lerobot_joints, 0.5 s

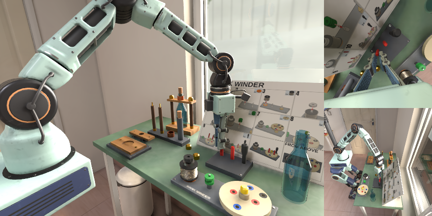R joints 5 44 -34 93 30 51 -6, 499 -261 848, 1 0 -100, -70 -71 0, 11. Torso joints 311. Base. Camera -71 -485 1157, 73 62 -27, 63 -77 -8
{"j1.pos": 5.4, "j2.pos": 44.5, "j3.pos": -33.9, "j4.pos": 93.3, "j5.pos": 30.1, "j6.pos": 51.3, "j7.pos": -6.3, "grip.pos": 8, "t1.pos": 310.5, "forward.pos": 0.0, "left.pos": 0.0, "turn_left.pos": 0.0}

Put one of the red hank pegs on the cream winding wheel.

{"j1.pos": 6.1, "j2.pos": 41.2, "j3.pos": -35.0, "j4.pos": 95.0, "j5.pos": 28.5, "j6.pos": 52.6, "j7.pos": -7.4, "grip.pos": 6, "t1.pos": 310.6, "forward.pos": 0.0, "left.pos": 0.0, "turn_left.pos": 0.0}
